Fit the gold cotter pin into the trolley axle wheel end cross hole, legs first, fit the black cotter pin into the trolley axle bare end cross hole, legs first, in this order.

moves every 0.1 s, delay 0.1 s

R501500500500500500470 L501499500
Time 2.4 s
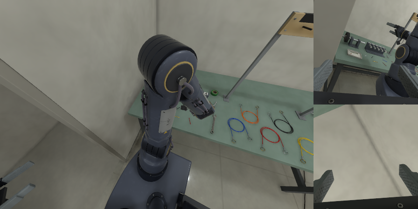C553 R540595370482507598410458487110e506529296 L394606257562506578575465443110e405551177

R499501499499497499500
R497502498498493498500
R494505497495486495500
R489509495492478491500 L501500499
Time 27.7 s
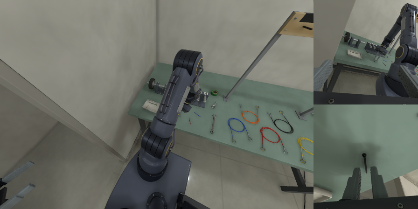C553 R537671355454584472552500415016e532557342 L394606257562506578575465443110e405550176

R508502504489500518500
R507503503493500512500
R505504502497500506500
R503503501
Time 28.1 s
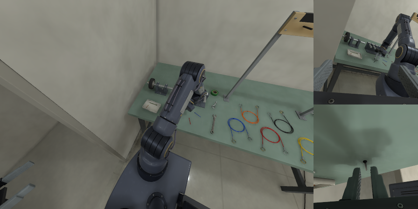C553 R540672357436565460552500415016e541572348 L394606257562506578575465443110e405550176

hold
hold
hold
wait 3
R500500499
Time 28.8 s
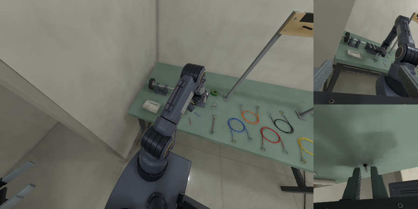C553 R541673357435564460552500415016e542574349 L394606257562506578575465443110e405550176

R499501498
R499503498
R499503498
R500503499
R500502499
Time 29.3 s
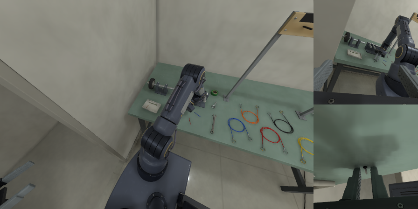C553 R540674357435564460552500415016e542575349 L394606257562506578575465443110e405550176

R500499499
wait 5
R501499499500500500493
hold
hold
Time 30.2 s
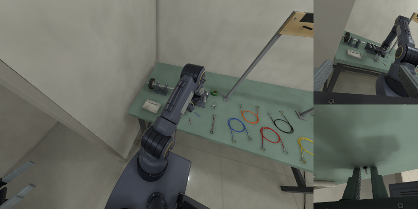C553 R540674357435564460552500415016e542575349 L394606257562506578575465443110e405550176

R500500499
R500500499500500500497
hold
R500499499500500500497
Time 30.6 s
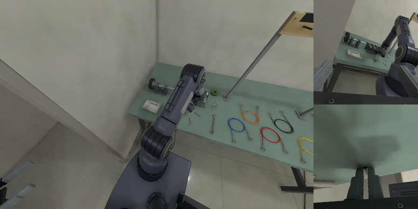C553 R540674357435564460552500415007e542575349 L394606257562506578575465443110e405550176

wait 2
R499492501
R498484505501500499500
R496474513507499495500
R495469521513499489500
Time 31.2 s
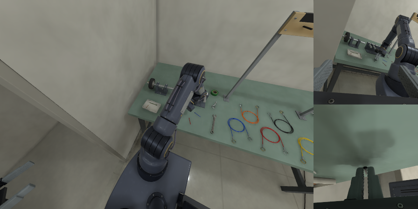C553 R540671358435565460552500415006e541573348 L394606257562506578575465443110e405550176

R493468528519499483500
R493473532521498479500
R493477535523497476500
R493479536523497475500
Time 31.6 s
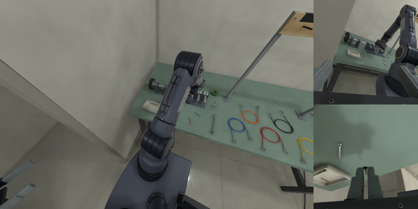C553 R537660369452585477555508417006e530555340 L394606257562506578575465443110e405550176

R494481536523496475500
R495482537522496474500
R495482538522496473500
R494482537520496474500
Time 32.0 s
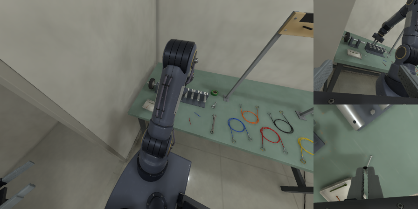C553 R535652384487599505563512424006e518541328 L394606257562506578575465443110e405550176

R494483537519496474500
R494485535517497476500
R494485533515497477500
R493485533514498477500e478504511
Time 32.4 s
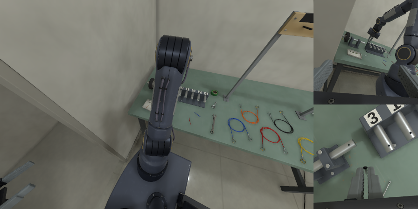C553 R532645399521593531571507430006e512538324 L394606257562506578575465443110e405550176

R493486531512498480500
R494489525508499487500
R499494514504500494500
R500497506
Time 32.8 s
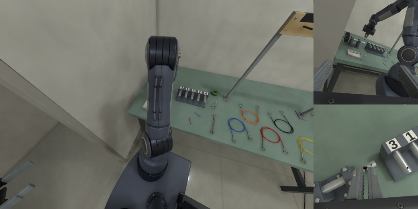C553 R529640412542578545574499433006e505540328 L394606257562506578575465443110e406550176

hold
hold
hold
R504501499
R508503498
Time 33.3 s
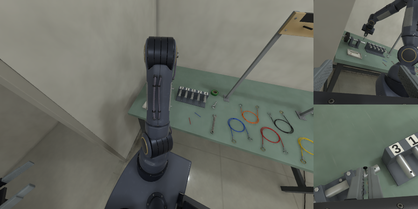C553 R528639414544577547574499433006e504540329 L394606257562506578575465443110e405550176

R512505498
R515506497
R513506498
R510505498
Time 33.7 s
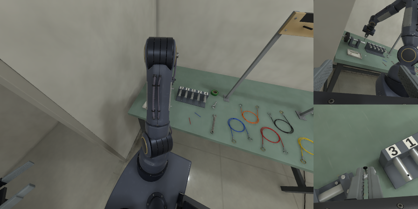C553 R533641413544577547574499433006e504541330 L394606257562506578575465443110e405550176

hold
hold
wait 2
R501500499
hold
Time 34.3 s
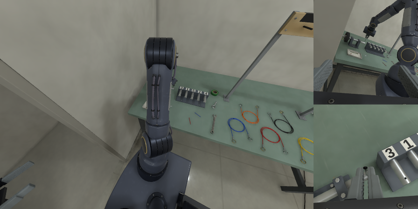C553 R535643413544577547574499433006e504541331 L394606257562506578575465443110e405550176

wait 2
R500500499
R499501498
R499502498
R500502499
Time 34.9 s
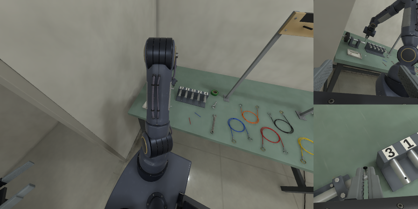C553 R535643413544577547574499433006e504541331 L394606257562506578575465443110e405550176

hold
R501501499
hold
R500501499
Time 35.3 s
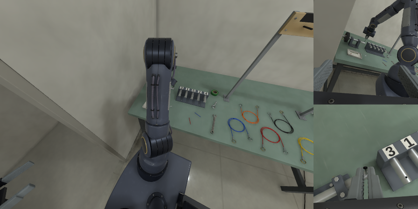C553 R535644412544577547574499433006e503542332 L394606257562506578575465443110e405550176

hold
R500501500
R501503499
R501499499
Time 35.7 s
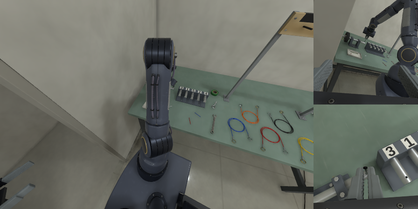C553 R535645413544577547574499433006e503542332 L394606257562506578575465443110e405550176

hold
hold
hold
hold
hold
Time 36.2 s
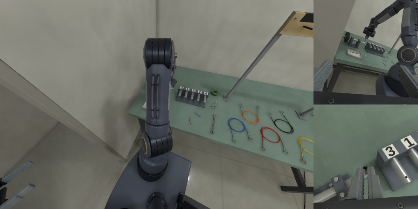C553 R535644412544577547574499433006e503542332 L394606257562506578575465443110e405550176

R500498499
R500496499
R500495499
R501495499
hold
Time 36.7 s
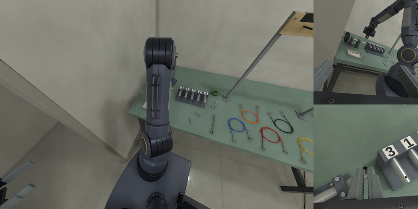C553 R534643412544577547574499433006e504541331 L394606257562506578575465443110e405550176

hold
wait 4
R501500500
R501501501
R501502501
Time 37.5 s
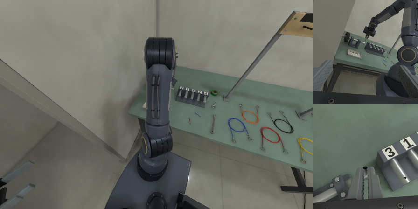C553 R535643413544577547574499433006e504541331 L394606257562506578575465443110e405550176

R500503500
R501502499
R500501499
R501501499
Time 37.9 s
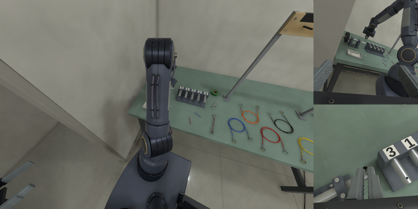C553 R535644413544577547574499433006e503542332 L394606257562506578575465443110e405550176

hold
R501501499
R500501499
R500502499
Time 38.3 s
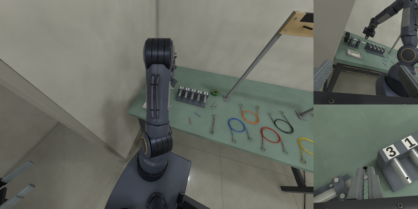C553 R535645413544577547574499433006e503542333 L394606257562506578575465443110e405550176

R500503499
R501503499
hold
hold
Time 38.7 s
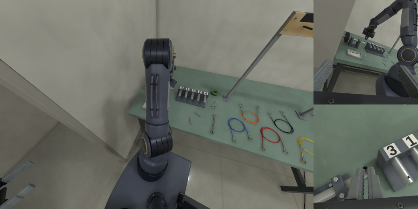C553 R535646413544577547574499433006e502543334 L394606257562506578575465443110e405550176

hold
R500503499
R500508498
R500515498
R501518499
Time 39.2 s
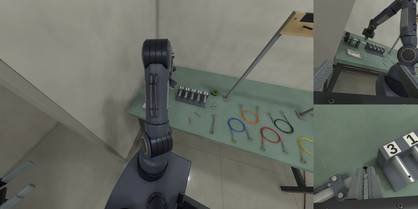C553 R535649413544577547574499433006e502544335 L394606257562506578575465443110e405550176

R501515499498500502500
R500509499496500504500
R501504498495500505500
R500503498494500505500
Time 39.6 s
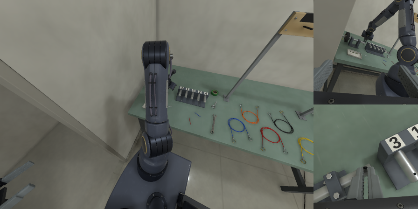C553 R535654413541580544574499433006e501546338 L394606257562506578575465443110e405550176

R500501499496500504500
hold
hold
hold
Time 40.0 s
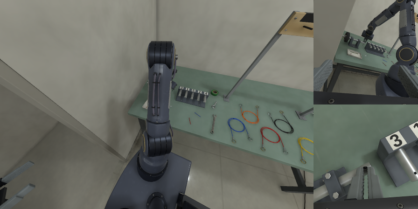C553 R535655413538584540574499433006e505547339 L394606257562506578575465443110e405550176

R500499499500500500507
hold
hold
hold
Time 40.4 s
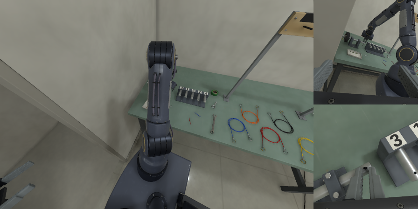C553 R534655413538584540574499433013e505547339 L394606257562506578575465443110e405550176

hold
hold
hold
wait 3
R500493497
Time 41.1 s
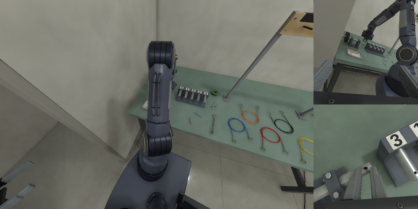C553 R534655413538584540574499433013e505547338 L394606257562506578575465443110e405550176

R499485493
R495473484
R492465475500500500540
R490464468500500500540
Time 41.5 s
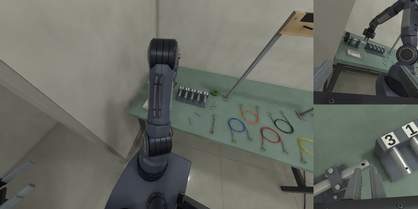C553 R533648409538584540574499433013e506543333 L394606257562506578575465443110e405550176

R489468465500500500540
R491477472500500500540
R495485483500500500540
R498493492500500500540
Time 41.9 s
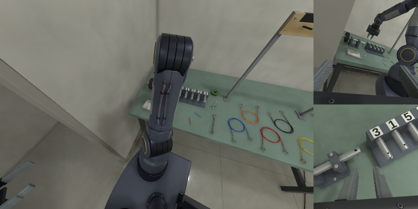C553 R529636397538583540574499433031e511534317 L394606257562506578575465443110e405550177

R500497497500500500540
R501499499500500500540
R501499500500500500540
R501500500500500500539
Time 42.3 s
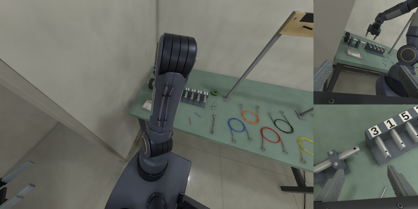C553 R528635396538583540574499433079e512534314 L394606257562506578575465443110e405550176

hold
hold
R501499499
hold
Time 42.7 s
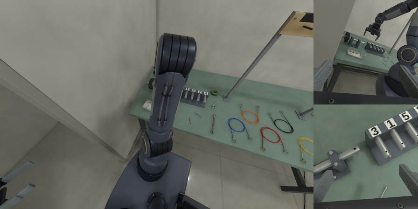C553 R529635396538583540574499433110e512534314 L394606257562506578575465443110e405550176

hold
hold
hold
hold
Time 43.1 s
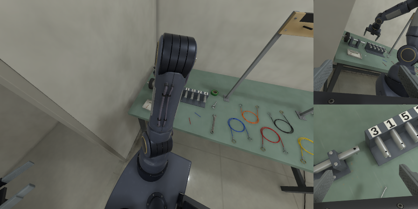C553 R529635396538583540574499433110e512534314 L394606257562506578575465443110e405550176

hold
hold
hold
hold
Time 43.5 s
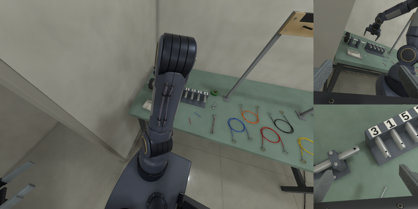C553 R529635396538583540574499433110e512534314 L394606257562506578575465443110e405550176

done
